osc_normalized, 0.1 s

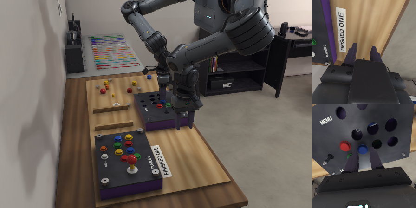R 253 -64 97, 0 0 -100, -17 -99 0, 32. L 267 298 143, 0 0 -100, -100 0 0, 40. Base. Camera 598 1168 720, -22 -86 -46, -97 25 0

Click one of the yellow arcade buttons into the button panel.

[0.036, -0.151, 0.010, 0.001, -0.002, -0.021, 0.31, 0.000, 0.000, 0.000, 0.000, 0.000, 0.000, 0.15, 0.000, 0.000, 0.000]
